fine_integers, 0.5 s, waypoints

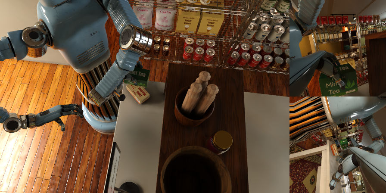R 299 -291 117, 56 13 -82, -8 99 10, 86, tips 16 38 127, 25 140 127, 7 141 127, -11 141 122, -28 144 107. L 317 88 180, 28 50 -82, 60 -76 -25, 69, tips 17 -46 128, 25 -133 128, 6 -131 128, -11 -130 122, -27 -131 106. Camera 775 -219 1157, -32 25 -91, 61 79 0
29891,-29095,11727,-663,25345,1645,8609,1609,3791,12703,2478,14047,12691,664,14053,12707,-1140,14113,12233,-2769,14395,10653,31710,8765,17980,-25412,-7881,-6126,6886,1665,-4636,12780,2498,-13255,12761,645,-13089,12753,-1112,-12953,12203,-2706,-13084,10631

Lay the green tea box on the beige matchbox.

29851,-29068,11744,-673,25348,1648,8644,1606,3737,12677,2473,14122,12781,663,14052,12702,-1135,14149,12213,-2775,14394,10658,33899,8330,16480,-27110,-3179,-7210,5403,1676,-5041,12796,2480,-12909,12807,659,-12931,12739,-1112,-12862,12206,-2706,-13106,10646
